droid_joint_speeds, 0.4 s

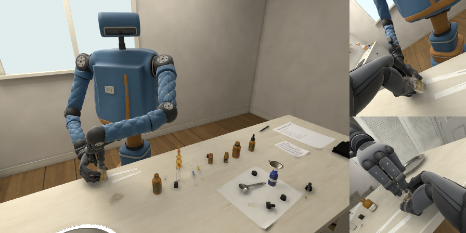R joints 22 18 -58 82 -140 3 -114, 457 79 948, 1 95 -30, 100 -1 1, 31, tips 18 22 124, 26 69 125, 6 70 125, -14 67 121. L joints 61 23 -70 73 98 -81 -81, 457 82 992, 0 0 -100, 55 84 0, 16, tips 17 -30 124, 25 -62 125, 6 -61 124, -14 -43 57. Torso joints 513. Camera 1040 618 1537, -87 -27 -40, -29 96 -1

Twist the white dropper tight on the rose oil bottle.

[0.00, 0.00, 0.00, 0.00, 0.00, 0.00, 0.00, 0.83, 0.000, 0.000, 0.000, 0.000, 0.000, 0.000, 0.000, 0.000, 0.000, 0.000, 0.000, 0.000, 0.05, -0.09, -0.03, -0.13, 0.02, -0.17, -0.26, 0.99, 0.000, 0.000, 0.000, 0.000, 0.000, 0.000, 0.000, 0.000, 0.000, 0.000, 0.000, 0.000, 0.000]
